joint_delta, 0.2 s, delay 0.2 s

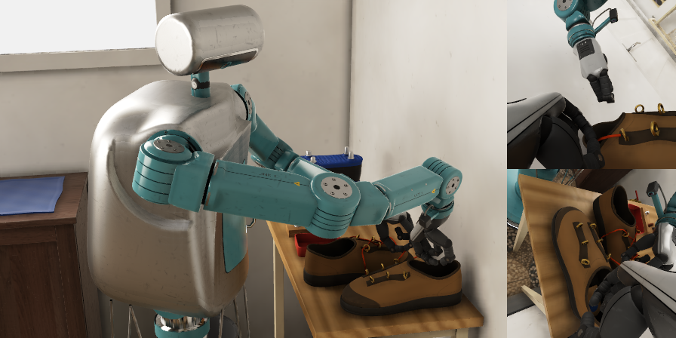R joints 81 -8 -73 44 78 -75 -94, 573 71 122, 49 -7 -87, -62 67 -41, 4, tips 18 33 107, 18 61 108, 6 43 74. L joints 19 52 -40 117 3 -23 53, 501 173 99, 46 -34 -82, -77 31 -56, 0, tips 18 -40 107, 19 -51 108, 7 -45 63. Torso joints 300. Base. Camera 469 -1337 817, -20 92 -32, 98 21 -2

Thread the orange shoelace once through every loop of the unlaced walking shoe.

R500500500500500500500501t500500500i499499500m500500500 L490488502502500496506501t501494497i501505498m500500500
